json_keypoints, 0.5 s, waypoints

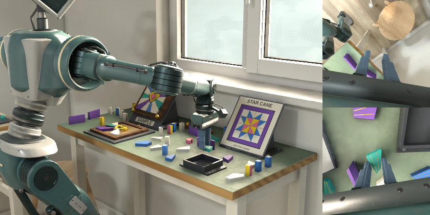R 400 -430 36, -1 0 -100, -98 -19 1, 24. L 289 398 155, 0 -1 -100, 80 60 -1, 28. Base. Camera -763 -1481 572, 65 72 -25, 74 -68 -2
{"right": {"points": [401.3, -429.6, 155.7, 421.7, -425.6, 35.5, 378.5, -434.1, 35.9]}, "left": {"points": [289.6, 399.3, 275.1, 308.5, 412.7, 155.0, 270.5, 383.9, 155.2]}, "base": [0.0, 0.0, 0.000]}

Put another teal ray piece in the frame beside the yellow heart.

{"right": {"points": [406.7, -342.6, 193.9, 425.0, -336.2, 73.8, 388.2, -352.8, 74.1]}, "base": [-0.2, 0.0, 0.000]}
